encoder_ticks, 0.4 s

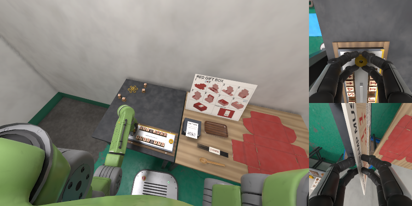R joints 101 -6 96 46 116 150 7, -18 -673 1248, -10 -36 -93, 98 14 -16, 0, tips 18 -7 146, 18 7 146, -18 7 146, -18 -6 146. L joints 2 -23 37 83 41 -121 -151, 399 207 868, 0 0 -100, 98 -18 0, 6, tips 19 10 146, 18 -12 147, -18 -10 146, -18 10 146. Torso joints 837. Base. Head 8 55. Camera 102 7 1673, 57 8 -82, 14 -99 0
3195,1976,3136,2573,3371,3756,2124,0,18,-7,146,18,7,146,-18,7,146,-18,-6,146,2071,1789,2472,2995,2519,673,330,6,19,10,146,18,-12,147,-18,-10,146,-18,10,146,837,0,0,2048,2139,2673

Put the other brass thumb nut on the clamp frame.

3194,1974,3141,2573,3367,3756,2123,1,18,18,130,17,-28,123,-18,-28,123,-19,31,117,2076,1793,2465,2998,2525,672,259,6,19,11,147,18,-11,147,-18,-10,146,-18,9,146,837,0,0,2048,2139,2673
